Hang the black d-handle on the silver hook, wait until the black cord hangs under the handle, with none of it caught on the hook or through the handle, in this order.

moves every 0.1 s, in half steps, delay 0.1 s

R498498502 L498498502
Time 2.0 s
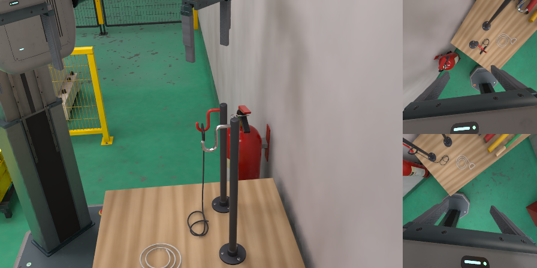C534 R410594442500600500435500424128e343556399 L504605499500600500436500424128e510547584

L496504499500498498500
L492514493497492495492
L487530486495486487500
L483544479494478481493
L480556472493472477500
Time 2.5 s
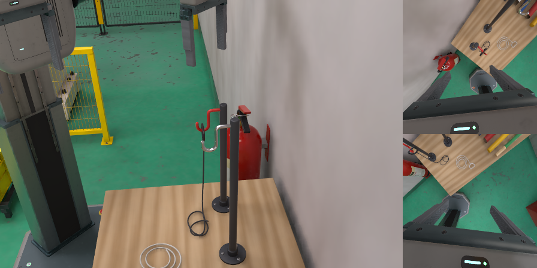C534 R410594442500600500435500424128e343556399 L503608497505600498440501420113e510548583

L476562466490468473494
L476566464490468473500
L476568464490468472493
L474568465490466472500
L474568467490466472494e483514420
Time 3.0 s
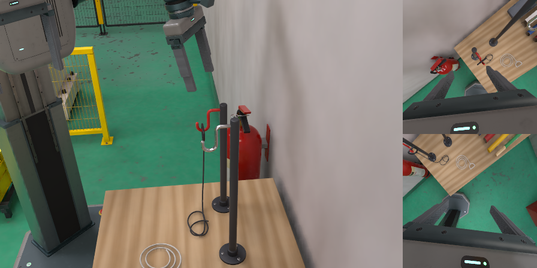C534 R410594442500600500435500424128e343556399 L498624489527596496464506407100e509550571

L474566467490466472500
L475566469490466472493
L475566469490466472500
L475566469490466472495
L477562470490468472500
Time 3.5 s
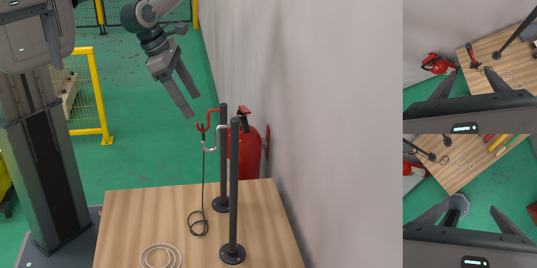C534 R410594442500600500435500424128e343556399 L493637482546589499488505401082e505554556

L476556474491472475500
L479544480493478479500
L485532487495484485500
L492520493496490491500
L496508499497494497497
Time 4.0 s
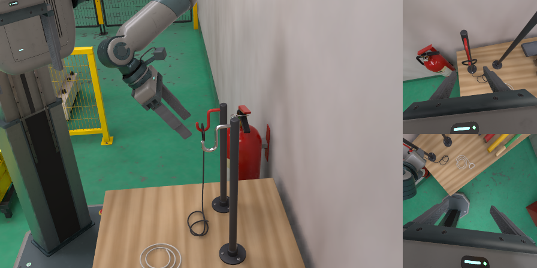C534 R410594441500600500435500424128e343556399 L489648477559580504506501400082e497562538

L498502502500498498497
hold
hold
hold
hold
hold
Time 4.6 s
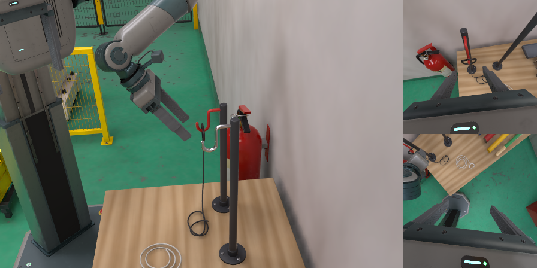C534 R410594441500600500435500424128e343556399 L489649476560580505508500400079e496563536

L501498504
hold
L501496506
L501496506
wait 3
L515504505500500500497
L532510505500500500494
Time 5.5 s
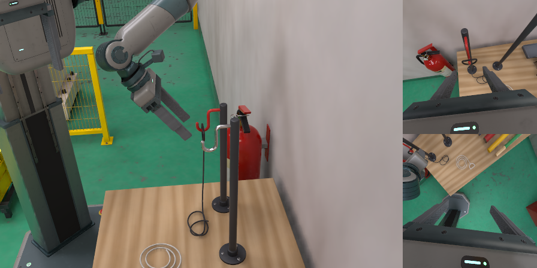C534 R410594441500600500435500424128e343556399 L489649477560580505508500400079e496563536

L549518508
L555520507498498502497
L551520508
L542514505
L526508505
